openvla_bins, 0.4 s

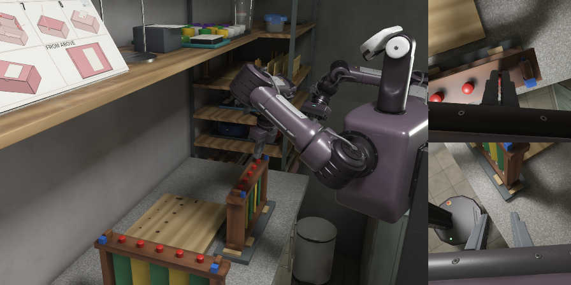R 359 -43 1552, -47 88 -8, -65 -28 70, 30. L 160 45 1444, -17 84 51, 69 -27 67, 4. Base. Camera 828, 0 -93 -37

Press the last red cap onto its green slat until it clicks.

128 128 128 128 128 128 71 128 132 130 128 128 128 16 128 128 128
